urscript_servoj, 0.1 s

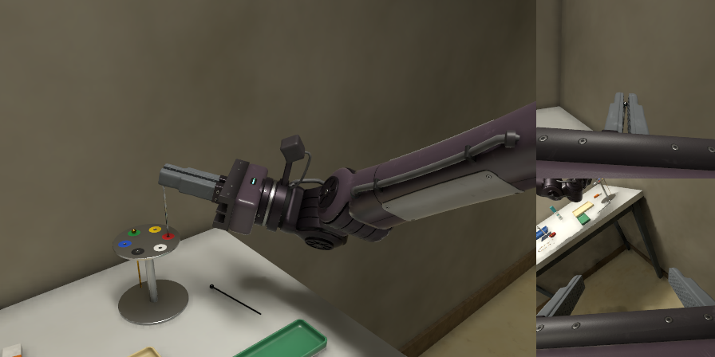R joints 32 58 -8 131 -64 19 -83, 416 -74 112, 22 89 -40, 88 -35 -32, 110. L joints -12 130 -19 108 1 -71 -41, 554 618 197, 63 74 23, 76 -65 2, 5. Torso joints 481. Camera 0 838 460, 75 -51 -42, -56 -83 0
servoj([0.5554, 1.0137, -0.1387, 2.2864, -1.1179, 0.3360, -1.4431]) # right
rq_move(0) # right
servoj([-0.2045, 2.2663, -0.3385, 1.8794, 0.0116, -1.2306, -0.7086]) # left
rq_move(243) # left
set_torso([0.481])

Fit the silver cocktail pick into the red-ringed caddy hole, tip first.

servoj([-0.2148, 2.2663, -0.3367, 1.8774, 0.0159, -1.2345, -0.7071]) # left
rq_move(255) # left
